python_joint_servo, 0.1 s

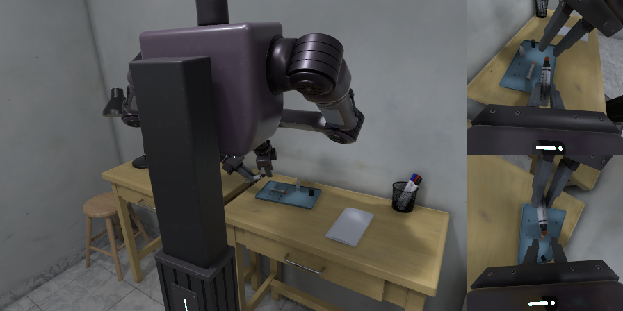R joints 50 6 -81 83 -69 -64 -141, 461 69 125, 45 0 -89, 85 32 43, 26. L joints 30 52 -62 81 -42 22 -160, 454 147 87, 12 -79 -60, -99 -15 1, 17. Torso joints 827. Base. Camera -581 -426 656, 79 50 -37, 51 -86 -7
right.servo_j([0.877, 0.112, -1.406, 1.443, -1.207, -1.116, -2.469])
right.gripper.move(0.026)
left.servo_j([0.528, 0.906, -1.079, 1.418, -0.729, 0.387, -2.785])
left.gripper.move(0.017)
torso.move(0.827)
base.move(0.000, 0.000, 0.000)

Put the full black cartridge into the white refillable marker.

right.servo_j([0.876, 0.190, -1.374, 1.483, -1.165, -1.064, -2.471])
right.gripper.move(0.036)
left.servo_j([0.526, 0.907, -1.078, 1.422, -0.728, 0.386, -2.783])
left.gripper.move(0.000)
